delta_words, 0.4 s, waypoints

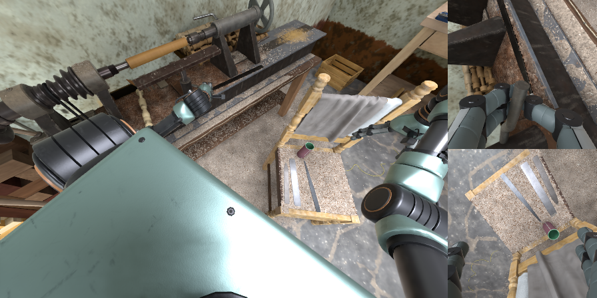R 554 468 267, 0 100 0, -80 0 60, 126, tips 0 -75 146, 12 74 147, -12 74 147. L -71 485 563, 6 54 84, -5 84 -54, 0, tips 0 -2 143, 12 -4 145, -12 -8 147. Camera 1368, 0 88 48, 100 0 0

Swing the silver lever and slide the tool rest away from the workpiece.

R right 1 up 1 near 4 tipaway 0 L right 45 up 4 near 10 tipnear 7 ccw 1t500501500i500497500m500497500
